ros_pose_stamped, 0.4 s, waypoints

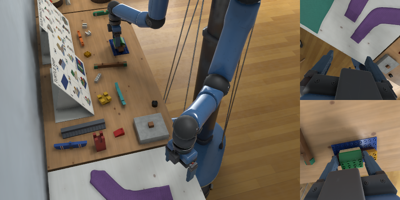R 117 -565 64, 0 0 -100, -41 -91 0, 73. L 527 395 262, 0 0 -100, 0 -100 0, 94. Base. Camera 1017 788 1258, -45 -52 -73, -77 64 2
right_pose: {position: {x: 0.1171, y: -0.5653, z: 0.0643}, orientation: {x: 0.978, y: -0.209, z: 0.000, w: 0.001}}
right_gripper: {position: 0.0735}
left_pose: {position: {x: 0.5274, y: 0.3947, z: 0.2624}, orientation: {x: 1.000, y: 0.000, z: 0.000, w: 0.000}}
left_gripper: {position: 0.0940}
base: {forward: 0.0000, left: 0.0000, turn_left: 0.000}

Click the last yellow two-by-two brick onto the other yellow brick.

right_pose: {position: {x: 0.1188, y: -0.5658, z: 0.0795}, orientation: {x: 0.978, y: -0.209, z: 0.001, w: 0.001}}
left_pose: {position: {x: 0.5274, y: 0.3941, z: 0.2624}, orientation: {x: 1.000, y: 0.000, z: 0.000, w: 0.000}}
base: {forward: 0.0000, left: 0.0002, turn_left: 0.000}
